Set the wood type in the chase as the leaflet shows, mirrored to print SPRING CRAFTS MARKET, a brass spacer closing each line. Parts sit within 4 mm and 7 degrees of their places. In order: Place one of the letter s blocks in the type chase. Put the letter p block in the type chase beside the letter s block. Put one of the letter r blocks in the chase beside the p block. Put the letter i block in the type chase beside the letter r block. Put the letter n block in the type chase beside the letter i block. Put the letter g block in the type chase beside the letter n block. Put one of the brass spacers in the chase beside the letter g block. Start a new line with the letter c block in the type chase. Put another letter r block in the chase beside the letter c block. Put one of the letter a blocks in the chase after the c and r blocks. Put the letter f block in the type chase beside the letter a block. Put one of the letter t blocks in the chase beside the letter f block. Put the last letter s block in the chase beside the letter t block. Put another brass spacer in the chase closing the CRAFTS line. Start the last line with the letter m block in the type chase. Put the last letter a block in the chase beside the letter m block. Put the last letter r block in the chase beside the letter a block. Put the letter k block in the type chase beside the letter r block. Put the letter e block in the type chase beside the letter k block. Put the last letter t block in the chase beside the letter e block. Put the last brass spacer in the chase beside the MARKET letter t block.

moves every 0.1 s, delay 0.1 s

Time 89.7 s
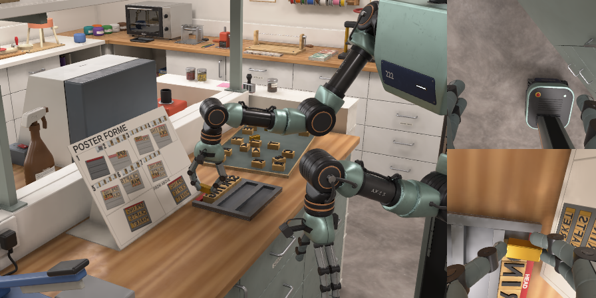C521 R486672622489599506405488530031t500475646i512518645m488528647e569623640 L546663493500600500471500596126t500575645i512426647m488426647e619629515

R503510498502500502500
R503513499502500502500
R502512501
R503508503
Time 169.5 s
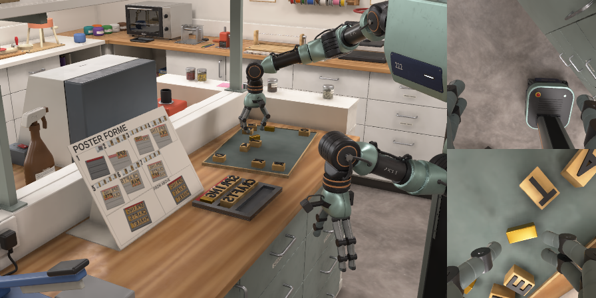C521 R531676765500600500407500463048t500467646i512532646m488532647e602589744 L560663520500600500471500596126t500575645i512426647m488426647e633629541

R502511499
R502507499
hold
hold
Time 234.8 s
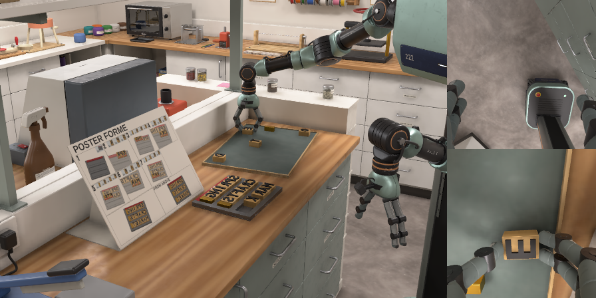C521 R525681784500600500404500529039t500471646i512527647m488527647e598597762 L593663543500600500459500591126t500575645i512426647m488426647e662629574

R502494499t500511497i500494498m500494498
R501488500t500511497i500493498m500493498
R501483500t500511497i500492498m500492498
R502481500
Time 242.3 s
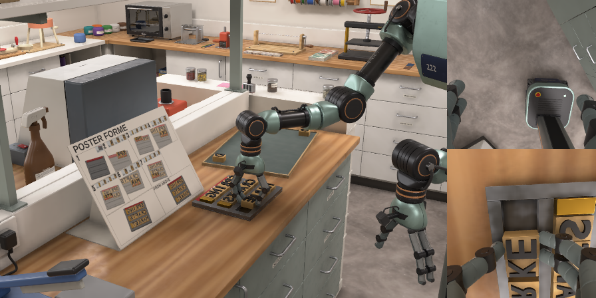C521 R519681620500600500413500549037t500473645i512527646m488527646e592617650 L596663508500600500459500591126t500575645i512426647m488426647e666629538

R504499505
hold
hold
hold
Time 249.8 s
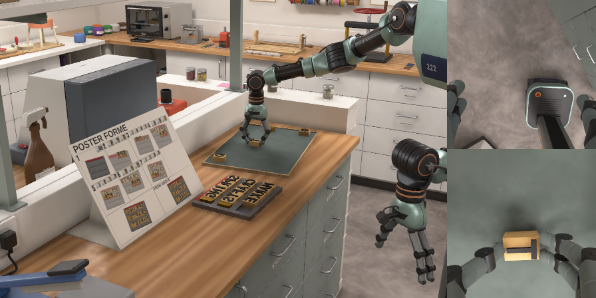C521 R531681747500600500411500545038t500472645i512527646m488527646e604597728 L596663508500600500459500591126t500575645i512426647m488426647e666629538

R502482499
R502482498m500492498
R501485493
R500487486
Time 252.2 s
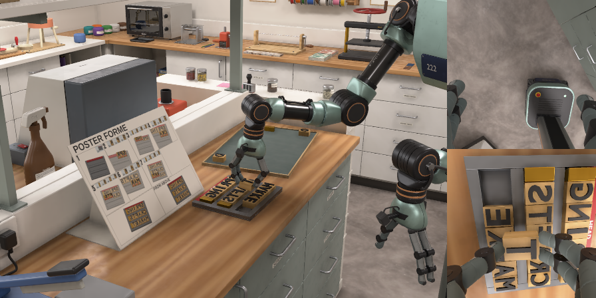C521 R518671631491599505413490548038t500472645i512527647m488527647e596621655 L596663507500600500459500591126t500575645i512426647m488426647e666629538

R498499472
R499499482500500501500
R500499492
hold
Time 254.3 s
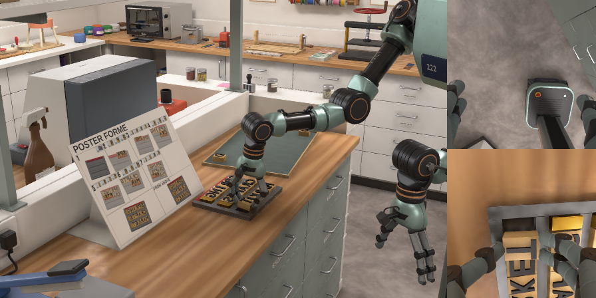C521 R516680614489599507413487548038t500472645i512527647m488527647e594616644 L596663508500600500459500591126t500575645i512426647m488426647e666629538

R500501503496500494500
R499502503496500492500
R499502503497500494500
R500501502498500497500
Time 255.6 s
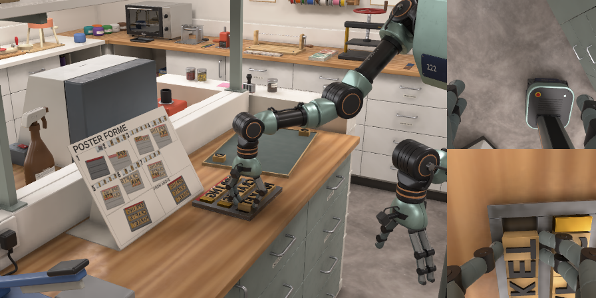C521 R516681615499600501413499549040t500470645i512528647m488527647e589612646 L596663508500600500459500591126t500575645i512426647m488426647e666629538

R501494500
R501489500
R501484502m500501500
R500482506500497500500
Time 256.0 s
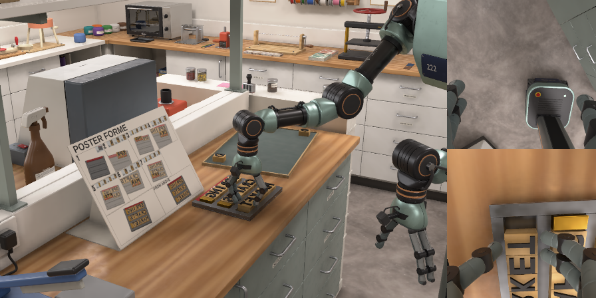C521 R516678614499600501413499549044t500469645i512530647m488530647e589613647 L596663508500600500459500591126t500575645i512426647m488426647e666629538

R499484512500493500500
R496490520500488499500
R493495529500482499500
R490498539500476500500
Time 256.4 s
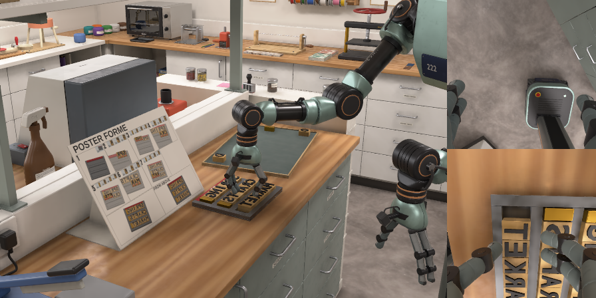C521 R515673619500600501408499540045t500469645i512530647m488531647e589614650 L597663507500600500459500591126t500575645i512426647m488426647e666629538

R488499547499471500500
R488499550499469500500
R488498549500469500500
R490499542500473500500
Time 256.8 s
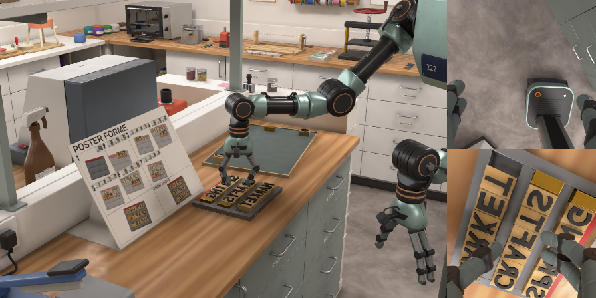C521 R510672637500600500400500502045t500469645i512530647m488531647e587614661 L596663508500600500459500591126t500575645i512426647m488426647e666629538

R492499534500478500500
R495499524500484500500
R498498515500490500500
R500498507
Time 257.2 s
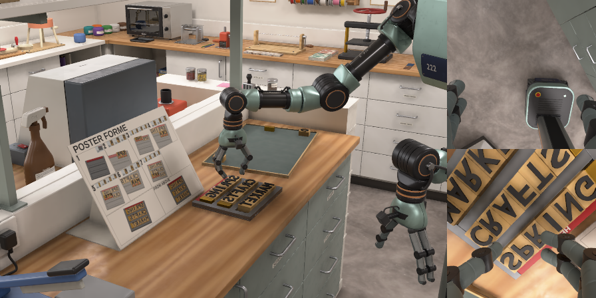C521 R506672652500600500405500469045t500469645i512530647m488531647e584612670 L596663508500600500459500591126t500575645i512426647m488426647e666629538

R501499502
hold
hold
hold
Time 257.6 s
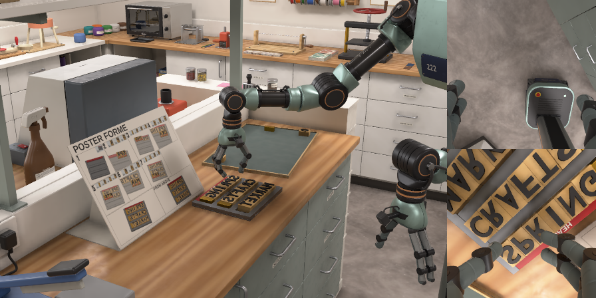C521 R506672654500600500406500466045t500469645i512530647m488531647e584612671 L596663508500600500459500591126t500575645i512426647m488426647e666629538

hold
R501498499500499500500
hold
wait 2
B499498497
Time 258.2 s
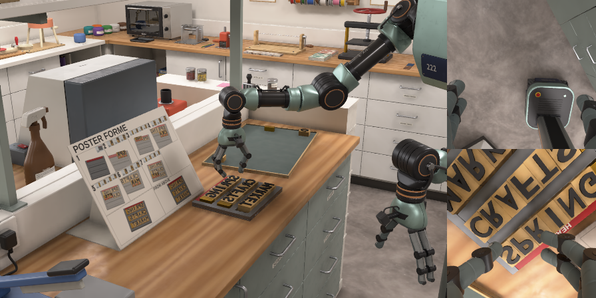C521 R506672653500600500406500465045t500469645i512530647m488531647e584612671 L596663508500600500459500591126t500575645i512426647m488426647e666629538

B498490486
B495479472
B492467457
B488458444
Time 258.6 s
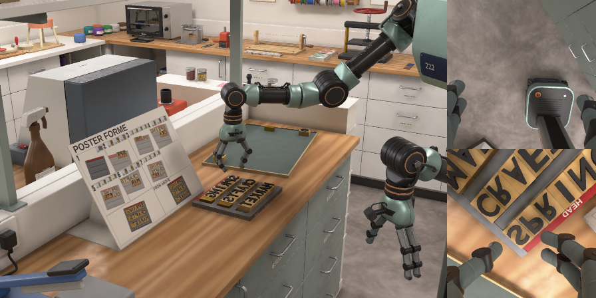C521 R507672667500600501404500470045t500469645i512530647m488531647e585612679 L590664516500600501464499593126t500575645i512426647m488426647e662629543

B486452435
B484447428
B484446427
B484447426
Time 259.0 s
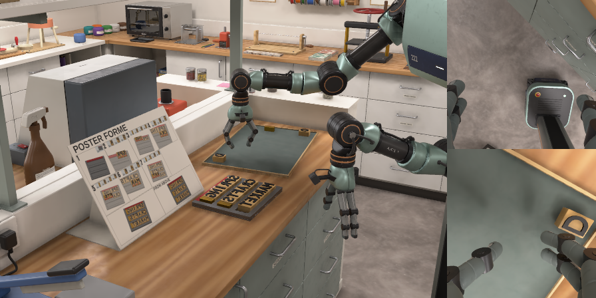C521 R517673724500600500401500490045t500469645i512530647m488531647e595612716 L568663560500600500483500599126t500575645i512426647m488426647e645629568

B485449429
B487455437
B489462447
B492471460
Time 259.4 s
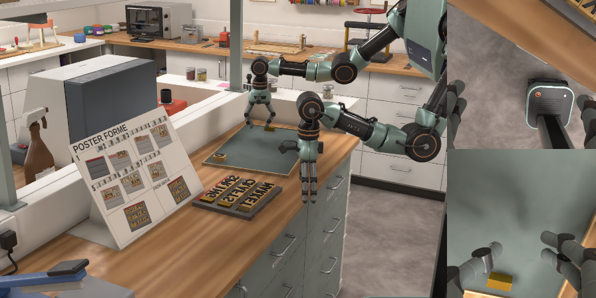C521 R536673771500600499400500508045t500469645i512530647m488531647e614612754 L557663601500600500501500600126t500575645i512426647m488426647e633629599

B495481474
B498492489
hold
hold
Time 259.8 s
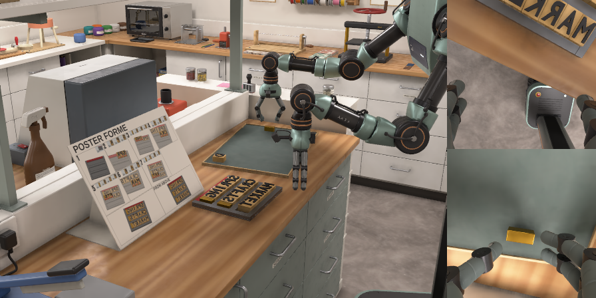C521 R548672792500600499401500516045t500469645i512530647m488531647e624612768 L555663621500600500510500600126t500575645i512426647m488426647e630629612

hold
hold
hold
hold
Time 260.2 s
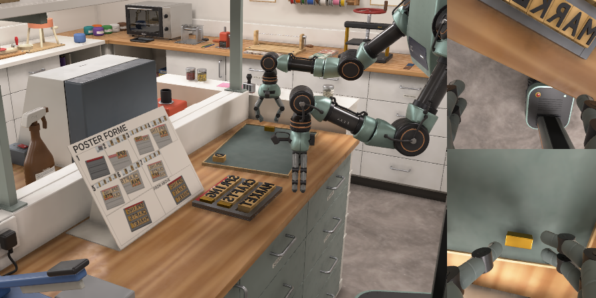C521 R547672790500600500401500516045t500469645i512530647m488531647e624612768 L554663619500600500509500600126t500575645i512426647m488426647e630629612

hold
hold
hold
hold
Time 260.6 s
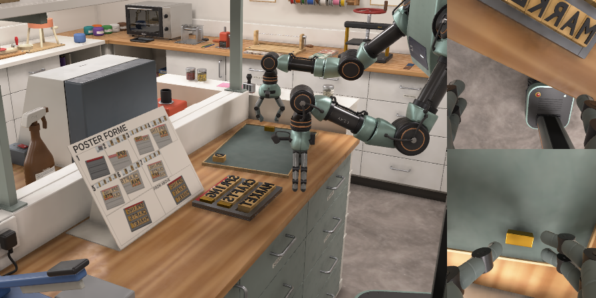C521 R547672791500600500401500516045t500469645i512530647m488531647e624612768 L554663619500600500509500600126t500575645i512426647m488426647e630629612

R503506500t500498500i500502500m500502500
R505514500501501500500
R504517500t500498500
R502515499
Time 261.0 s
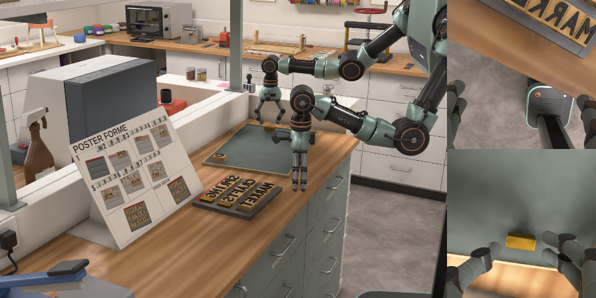C521 R548676791500600500401500516047t500467645i512532647m488532647e624613768 L554663620500600500509500600126t500575645i512426647m488426647e630629612

R501511499
R501507500
R502503500
hold
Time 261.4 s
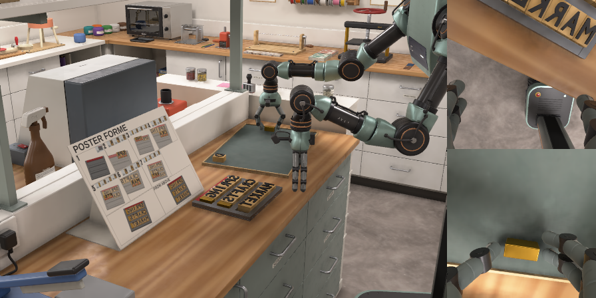C521 R548681791500600500401500517048t500467645i512532647m488532647e624613767 L554663619500600500509500600126t500575645i512426647m488426647e630629612

hold
hold
R501500500t500505500i500495500m500495500
hold
Ri500495500m500495500
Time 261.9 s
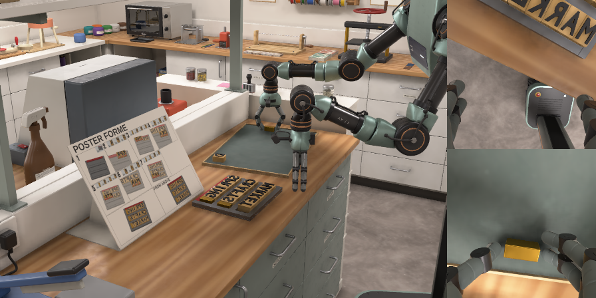C521 R548682791500600500401500517045t500469645i512530647m488531647e624613767 L554663619500600500509500600126t500575645i512426647m488426647e630629612

Rt500505500i500495500m500495500
Rt500505500i500495500m500495500
Rt500502500i500499500m500498500
R501497499t500506498i500496499m500494498
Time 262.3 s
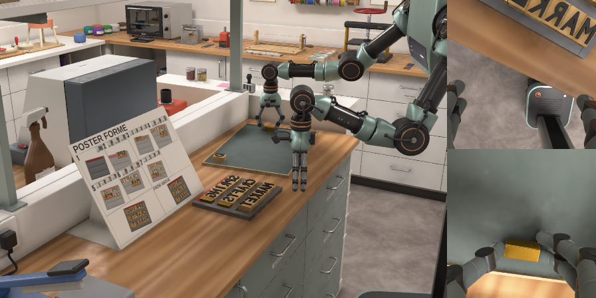C521 R548681791500600500401500517037t500473646i512525647m488527647e624613767 L554663619500600500509500600126t500575645i512426647m488426647e630629612

R501494500t500511497i500494498m500490497
R501489500t500512496i500492498m500489497
R502484500t500513496i500492498m500487496
R502481499m500485497
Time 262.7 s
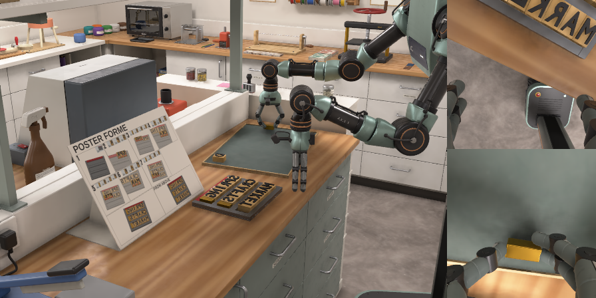C521 R548679791500600500401500516031t500475645i512519645m488528647e624613767 L554663619500600500509500600126t500575645i512426647m488426647e630629612

R501481498t500511497m500484496
R501484493500504501500
R501488486500509502500
R500492475501516502500
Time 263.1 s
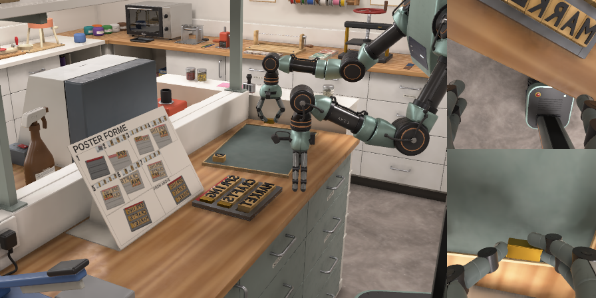C521 R548672789499600501402499521029t500476645i512515644m488529647e625614768 L554663620500600500509500600126t500575645i512426647m488426647e630629612

R499496466502522503500t500509498m500486497
R499498453503529503500t500508498i500501501
R499499445503534504500
R499498448503533504500m500487497
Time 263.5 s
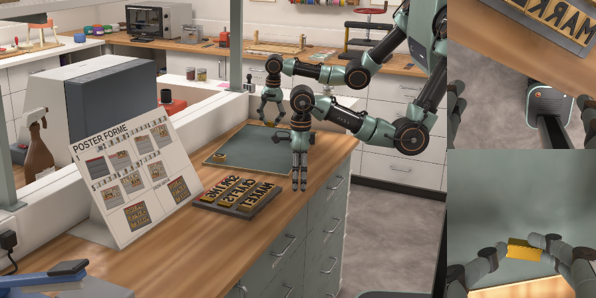C521 R547671773496600505416494554029t500476645i512515644m488529647e628619759 L554663620500600500509500600126t500575645i512426647m488426647e630629612

R499498459503527502500t500507498i500501500m500488497
R500499471502519501500t500506498i500501500
R500499482502512501500i500502500
R501499492501506500500t500506499m500487497
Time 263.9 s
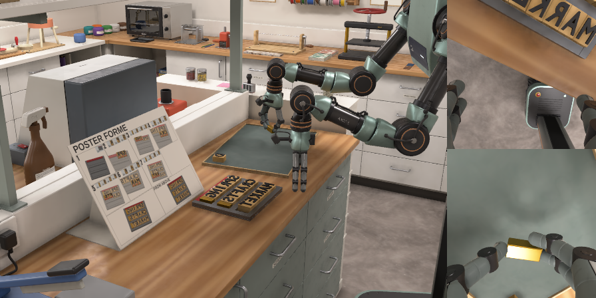C521 R546671757495599510440489579030t500475645i512516645m488529647e628622744 L554663619500600500509500600126t500575645i512426647m488426647e630629612

Rt500507498i500501500
R501499500t500508498i500499500m500486497
R501499500
Rt500509498
hold
Rt500508498m500488497
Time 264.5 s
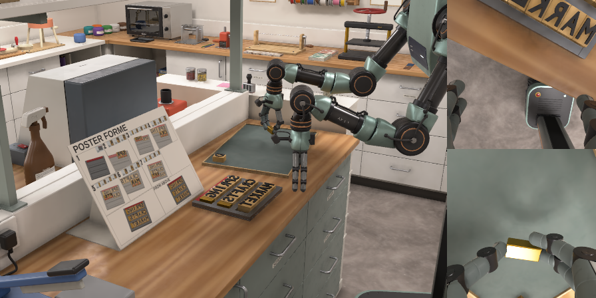C521 R546671756496599511442489581030t500475646i512516645m488528647e628622742 L554663619500600500509500600126t500575645i512426647m488426647e630629612

R501499501i500501500m500489497
Rt500507498
Rt500506498i500502500m500490497
hold
Rm500489497
Rt500508498i500499500m500487497 B501501503
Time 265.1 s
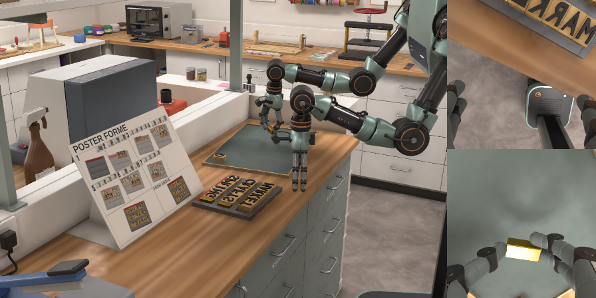C521 R546671756496599511442489581031t500474645i512518645m488528647e628622742 L554663619500600500509500600126t500575645i512426647m488426647e630629612

Rt500510497i500497499m500486496 B503506512
Rt500511497 B507513525
B510520538
Rt500510497i500499500 B513526550
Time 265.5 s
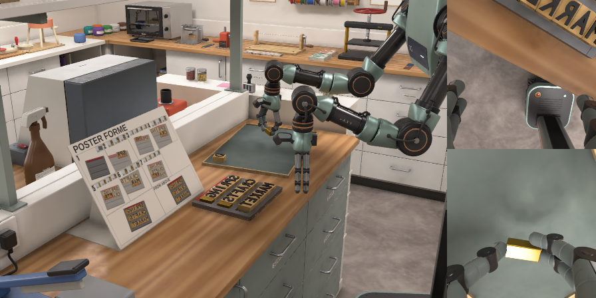C521 R542671750495599510439489579030t500475645i512516644m488528647e624622738 L555662614500600499506501600126t500575645i512426647m488426647e631629608

Rm500487497 B515531559
B517535567
Rt500508498i500501501m500488497 B518538573
B519539577
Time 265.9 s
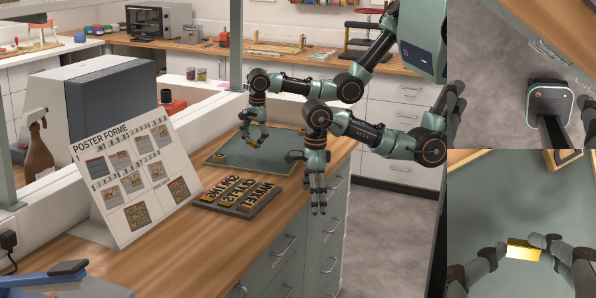C521 R525671712494599510427489568030t500475645i512515644m488528647e608622715 L560663580500600500489500599126t500575645i512426647m488426647e636629588

Rt500507498m500488497 B519540578
R502498500i500501500 B518539576
Rm500489497 B517537571
Rt500507498i500501500 B516534566
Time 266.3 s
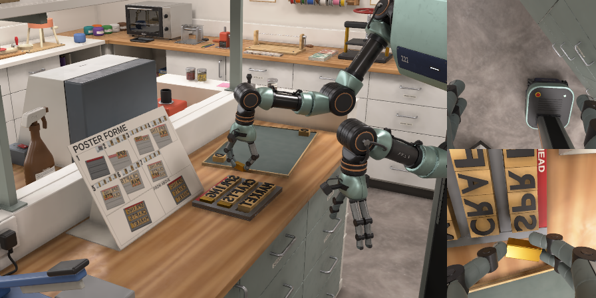C521 R512671658492599508414489549030t500475645i512517645m488528647e592622680 L577663538500600500467500594126t500575645i512426647m488426647e649629563

Rm500488497 B514529557
B511523546
B509517535
B506510521
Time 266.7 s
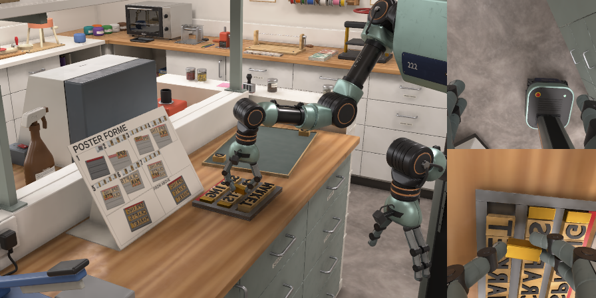C521 R512671616490599507407489534031t500475645i512517645m488528647e587622652 L596663508500600501451500587126t500575645i512426647m488426647e663629546

hold
hold
hold
hold
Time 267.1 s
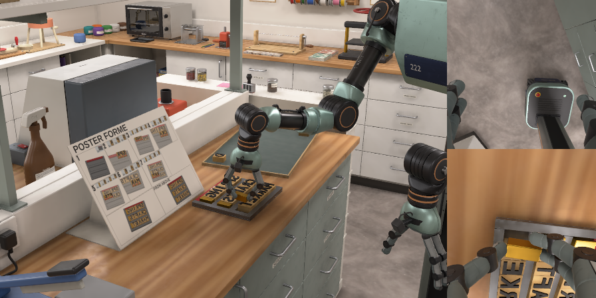C521 R512671608490599507405489530031t500475645i512517645m488528647e586622646 L601663503500600500448500585126t500575645i512426647m488426647e666629543

hold
hold
hold
hold
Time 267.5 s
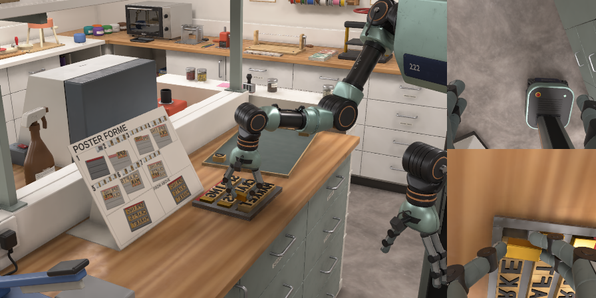C521 R512671608490599506405489530031t500475645i512517645m488528647e586622646 L601663504500600500448500585126t500575645i512426647m488426647e665629543

hold
R504504499502499503500
R506510496504497505500
R505512496
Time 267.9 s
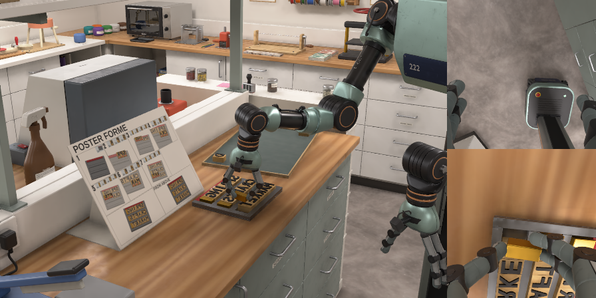C521 R512672608488599507405487530031t500475645i512517645m488528647e587622645 L600663504500600500448500585126t500575645i512426647m488426647e665629543

R502512498501499502500
R501509502
R502505504
R502504504
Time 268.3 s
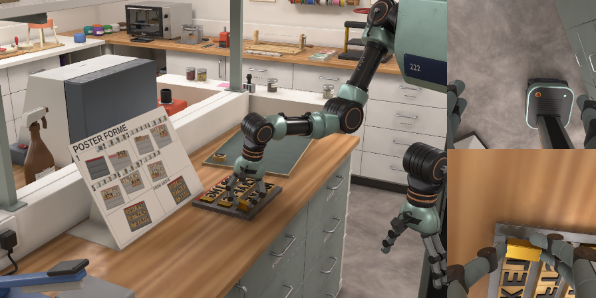C521 R513677607485598510405483527031t500475645i512517645m488528647e590624644 L601663503500600500448500585126t500575645i512426647m488426647e665629543

R502505502
R502503500499500498500
R501501500498500496500
R499501501495500492500
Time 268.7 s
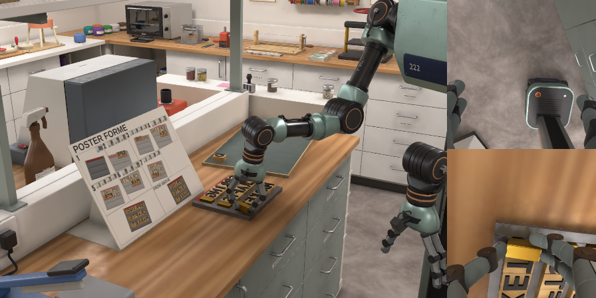C521 R514680607486599509405484527031t500475645i512517645m488528647e590624645 L601663503500600500448500585126t500575645i512426647m488426647e665629543

R498503502494500488500
R498501502495500491500m500487497
hold
hold
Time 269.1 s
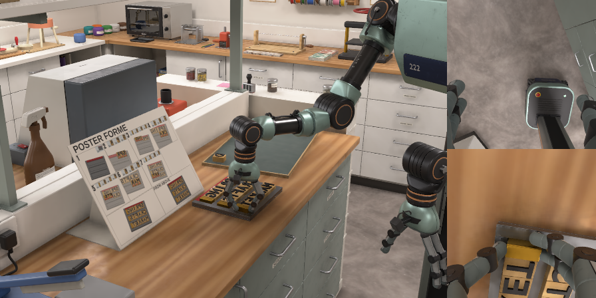C521 R513681607499600502404498528031t500475645i512517645m488528647e583621647 L600663503500600500448500585126t500575645i512426647m488426647e665629543

hold
hold
Rt500506499m500490498
Rt500502500m500497500
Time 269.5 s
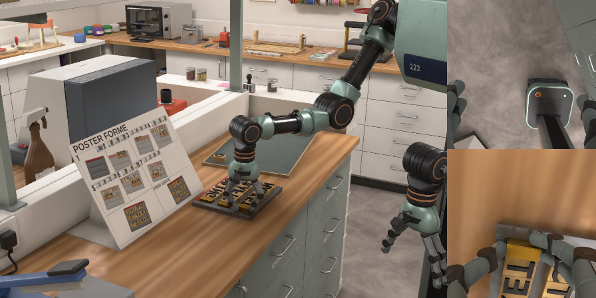C521 R513681608499600502404498528031t500475645i512517645m488528647e583621647 L601663503500600500448500585126t500575645i512426647m488426647e665629543

R501499500t500499500i500501500m500501500
Rt500498500i500502500m500502500
Rt500497499i500504500m500503499
Rt500496499i500505500m500504499
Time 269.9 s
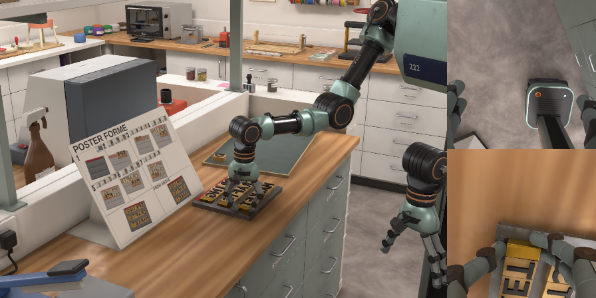C521 R513681607499600502404498528034t500473646i512518645m488529648e583621647 L601663503500600500448500585126t500575645i512426647m488426647e665629543

Rt500496500i500510501
Ri500509501m500500499
Ri500508501m500499500
Rt500499500
